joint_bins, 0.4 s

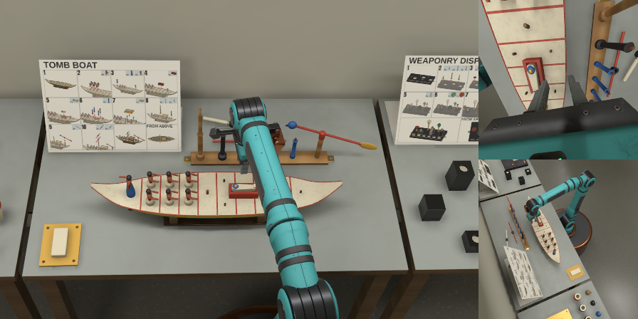R joints -1 -17 110 1 87 92, 481 9 157, 0 2 -100, 100 -2 0, 38. Camera -588 331 1696, 57 -17 -81, -22 -97 5

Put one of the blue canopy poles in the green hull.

134 148 111 128 125 88 89
